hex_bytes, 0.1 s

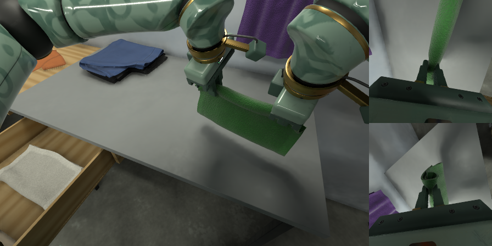R 209 248 257, 26 91 33, -56 42 -71, 12. L 76 250 362, 26 91 33, -56 42 -72, 15. Base. Head 22 46. Camera 1244, 0 72 69, 100 0 0

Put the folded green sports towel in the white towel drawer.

800800800800800800EDC800800800800800800EB974F8C7823800800
